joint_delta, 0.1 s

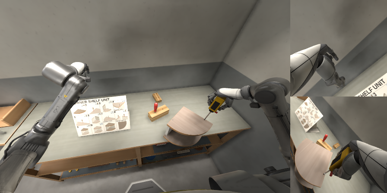R joints -7 52 29 131 76 -89 -7, 440 -475 363, 4 2 -100, 87 49 4, 35, tips 14 23 134, 25 74 135, 7 75 135, -12 71 131. L joints 38 36 -22 122 11 -89 35, 691 255 467, 42 13 -90, -91 9 -41, 42, tips 12 -11 131, 16 -91 132, 7 -47 80, -11 -44 71. Torso joints 929. Base. Head -9 45. Camera 133 -12 811, 70 -11 -70, -16 -99 0

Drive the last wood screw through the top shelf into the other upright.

R497493493494493504495485t506550478i497471489m499484494r501493498 L502499499498500499500501t500500500i499500500m500499500r500500500 B500500500
